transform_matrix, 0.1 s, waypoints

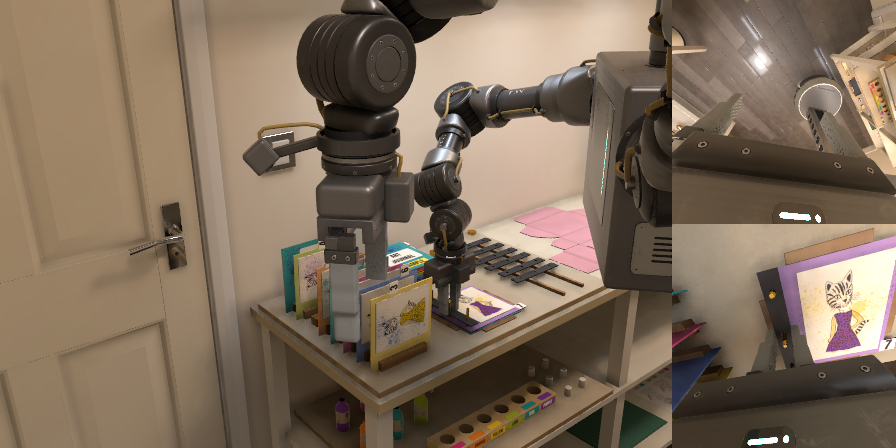R 376 -280 828, 1 -5 -100, -64 -77 3, 21. L 383 501 1247, 0 0 -100, 0 -100 0, 110. Base. Camera 258 1029 1521, 25 -90 -35, -97 -25 -4
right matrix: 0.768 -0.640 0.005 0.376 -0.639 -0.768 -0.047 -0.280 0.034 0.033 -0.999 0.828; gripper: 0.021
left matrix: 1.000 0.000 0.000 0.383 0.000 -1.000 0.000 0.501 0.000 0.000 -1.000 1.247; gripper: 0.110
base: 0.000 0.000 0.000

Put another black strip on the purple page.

right matrix: 0.768 -0.641 0.004 0.376 -0.641 -0.768 -0.009 -0.280 0.008 0.004 -1.000 0.816; gripper: 0.000
left matrix: 1.000 0.000 0.000 0.383 0.000 -1.000 0.000 0.501 0.000 0.000 -1.000 1.246
base: -0.001 0.000 0.001
